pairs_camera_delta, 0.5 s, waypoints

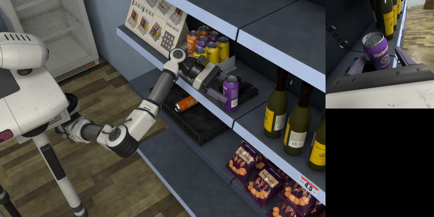R 237 -61 1235, 82 54 -20, -54 62 -57, 83. Base. Camera 1259, -11 -73 -68

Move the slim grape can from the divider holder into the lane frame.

position x=+0 y=+0 z=+0 rotation rx=+0.0 ry=-0.1 rz=-0.1 grip=-40 | base forward=+0 left=+0 turn_left=+0.0
